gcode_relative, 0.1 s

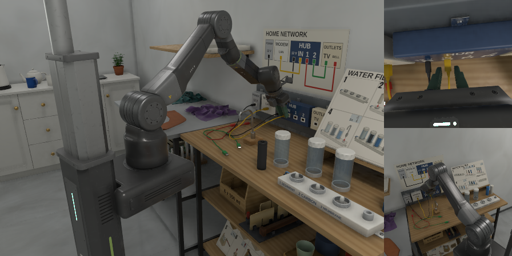R 796 -104 909, 44 -13 -89, -29 -96 -1, 28. Base. Camera -503 -806 1344, 66 68 -33, 71 -71 -3

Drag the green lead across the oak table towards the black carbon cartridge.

G91 G1 X-0.7 Y0.4 Z3.0
